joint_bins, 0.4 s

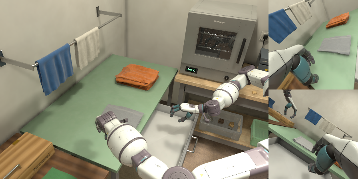R joints 66 64 -77 136 -15 -65 87, 609 -176 897, 52 5 -85, 85 9 52, 45, tips 21 26 154, 30 91 154, 6 90 154. L joints 101 44 -77 74 87 -49 -10, 921 240 982, 7 -6 -100, -80 59 -9, 44, tips 22 -26 153, 30 -90 155, 6 -91 154. Torso joints 469. Base. Camera 372 1008 1938, 35 -74 -57, -90 -44 1

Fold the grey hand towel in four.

163 112 133 91 202 148 87 96 128 128 128 128 128 128 128 128 128 128 116 120 128 98 133 173 95 128 128 128 128 128 128 128 128 128 128 128 128 128
